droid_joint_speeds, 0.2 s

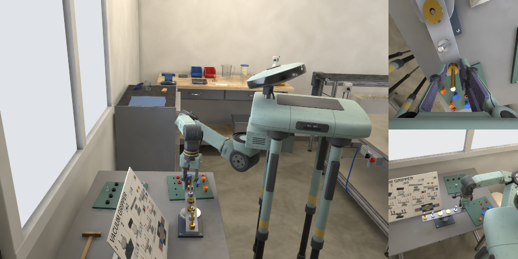R joints 28 104 -62 134 -60 99 25, 441 206 118, 0 0 -100, 100 -6 0, 28. Torso joints 616. Base. Camera 183 1428 860, 19 -91 -36, -98 -21 4

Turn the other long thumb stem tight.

[-0.02, -0.03, 0.01, -0.02, -0.01, 0.04, -2.00, 0.77, -0.004, 0.000, 0.000, 0.00]
